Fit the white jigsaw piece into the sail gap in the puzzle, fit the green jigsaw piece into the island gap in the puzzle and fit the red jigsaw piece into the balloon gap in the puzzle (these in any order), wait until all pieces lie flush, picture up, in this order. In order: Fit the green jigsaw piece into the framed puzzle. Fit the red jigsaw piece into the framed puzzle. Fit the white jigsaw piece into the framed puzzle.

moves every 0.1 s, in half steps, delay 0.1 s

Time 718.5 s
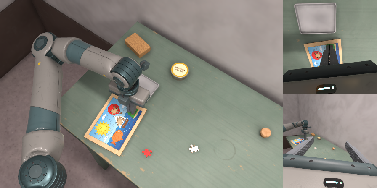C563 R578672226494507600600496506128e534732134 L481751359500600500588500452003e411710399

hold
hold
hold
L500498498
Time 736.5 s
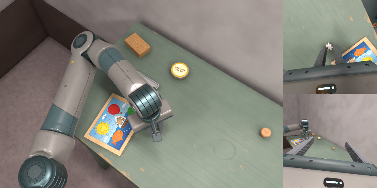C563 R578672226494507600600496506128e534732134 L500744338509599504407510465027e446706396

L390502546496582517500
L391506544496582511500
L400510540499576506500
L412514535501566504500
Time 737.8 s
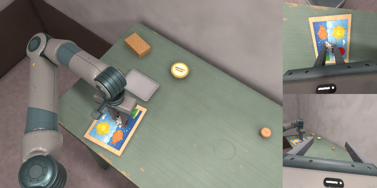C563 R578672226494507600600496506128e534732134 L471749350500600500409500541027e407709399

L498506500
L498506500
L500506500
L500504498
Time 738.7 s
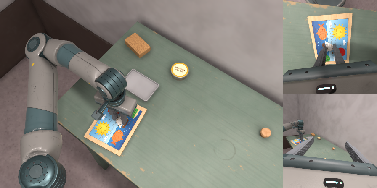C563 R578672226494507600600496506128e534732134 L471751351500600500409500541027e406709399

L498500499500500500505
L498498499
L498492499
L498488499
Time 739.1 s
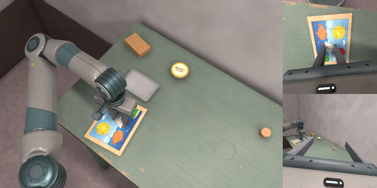C563 R578672226494507600600496506128e534732134 L471751351500600500409500541032e406710399

L500486498
hold
hold
L498498499
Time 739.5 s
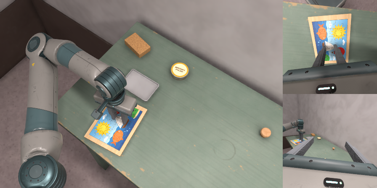C563 R578672226494507600600496506128e534732134 L471749350500600500409500541032e407709399

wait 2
L498500499500500500475
L500504498
L500508498
L500510498
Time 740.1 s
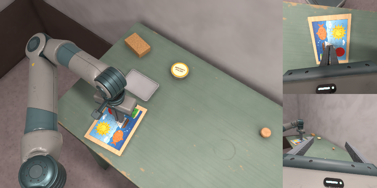C563 R578672226494507600600496506128e534732134 L471750350500600500409500541004e406709399

L498510499
L498510499
L498498499
hold
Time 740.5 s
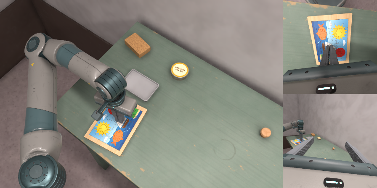C563 R578672226494507600600496506128e534732134 L471751350500600500409500541004e406709399

hold
hold
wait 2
L498490499
L498484499
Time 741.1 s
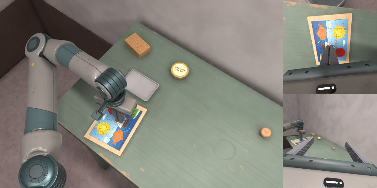C563 R578672226494507600600496506128e534732134 L471750350500600500409500541004e406709399

L498484499
hold
hold
hold
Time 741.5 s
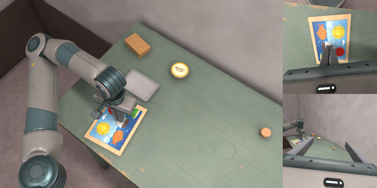C563 R578672226494507600600496506128e534732134 L471749350500600500409500541004e407709399

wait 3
Le500492498
hold
Re500500498 Le496486499
L500498498
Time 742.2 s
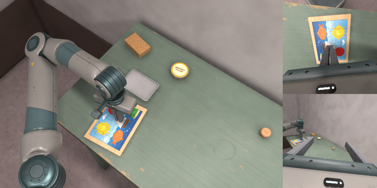C563 R578672226494507600600496506128e534732134 L471749350500600500409500541004e406708399

Le497484497
hold
Le495482497
hold
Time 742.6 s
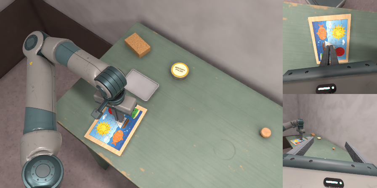C563 R578672226494507600600496506128e534732133 L471749350500600500409500541004e405706398

Le496486499
Le493480497
hold
Le491474496
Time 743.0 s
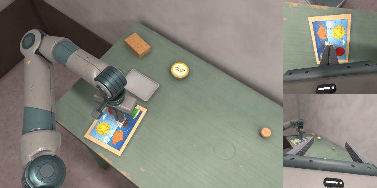C563 R578672226494507600600496506128e534732133 L471749351500600500409500541004e404704398

Le491472496
Le486466495
Le486462493
Le486458491
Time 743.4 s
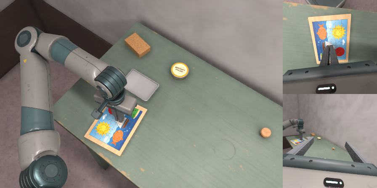C563 R578672226494507600600496506128e534732133 L471749350500600500409500541004e401697397

Le485452489
Le482442486
Le481434482
L498498499500500498540e482428475
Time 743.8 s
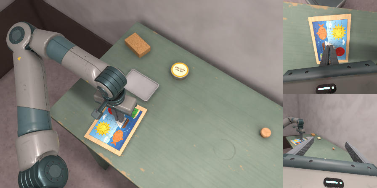C563 R578672226494507600600496506128e534732133 L471749350500600500409500541004e398688394

L498484499500500498540e487440478
L498464499500500498540e492456483
L497434497500500500526e495464489
L495406495e496458484
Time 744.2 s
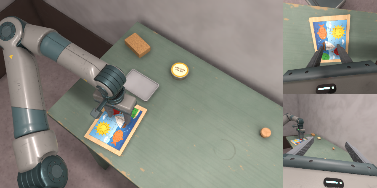C563 R578672226494507600600496506128e534732133 L471744350500600500409500541070e396679391

L492394492e495448479
L489396490e492444475
L489410488
L492430492
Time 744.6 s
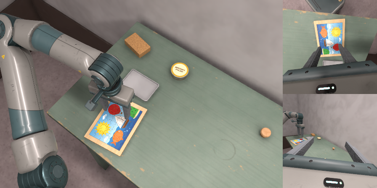C563 R578672226494507600600496506128e534732133 L470730349500600500409500541070e395673388

L494452493
hold
hold
hold
